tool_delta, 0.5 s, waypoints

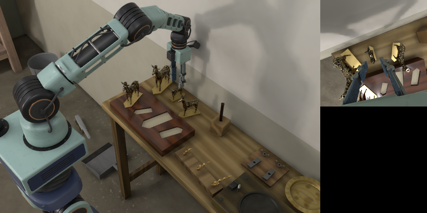R 77 958 1187, 0 100 0, 57 0 -82, 46. Base. Camera 1081, 0 69 73, 100 0 0

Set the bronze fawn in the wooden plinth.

R508493517500500500500 B500500500
